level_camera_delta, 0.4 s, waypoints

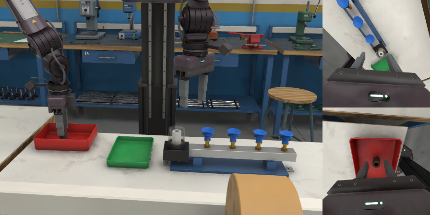R -312 428 1004, 0 100 0, -7 0 100, 46. L 88 278 858, 0 100 0, -69 0 -72, 64. Base. Camera 475, 0 33 94, 100 -1 0

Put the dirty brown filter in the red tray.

R500421501500500500500 L500500500 B500500500
